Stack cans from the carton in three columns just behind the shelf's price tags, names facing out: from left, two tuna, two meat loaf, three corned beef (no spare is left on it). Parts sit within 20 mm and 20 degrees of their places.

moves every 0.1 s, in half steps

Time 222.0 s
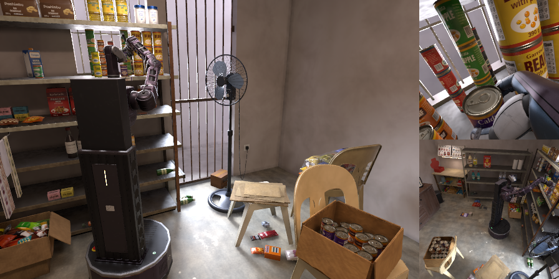C518 R346485728417547530534500594046t513514604i519572607m506571605r492536547l482535543e415506656

R484512505e494498499
R494516501t501520496i500498500m499482496e508500501
R500512498t500507499i500499500m500494499
Rt500499500i500501500m500501500
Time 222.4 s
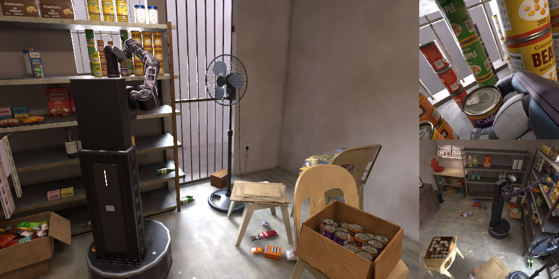C518 R344487729417546530534500594046t513513604i519572607m505572605r492536547l482535543e415506656

Rt500497500i500503501m501503500
Rt500496500m500505500
Rt500487500i500509499m500506500r500500501l501498502
Rt500489500i501512497m500504500r500498505l500499502
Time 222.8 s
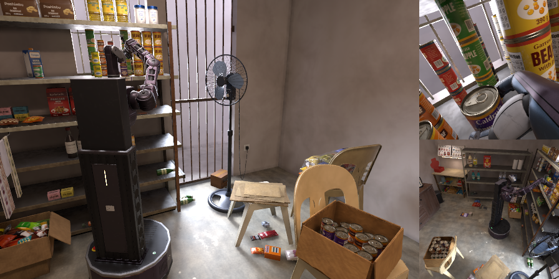C518 R344488729417546530534500594057t513507605i519577608m505577606r492536547l482535543e415506656

Rt500493500i501511497m500501500r500499504l500499504
Rt500499500i501504499l500499503
Ri500497500r500500502l501498503
R502498496i500495501m500501500r500499504l501499504
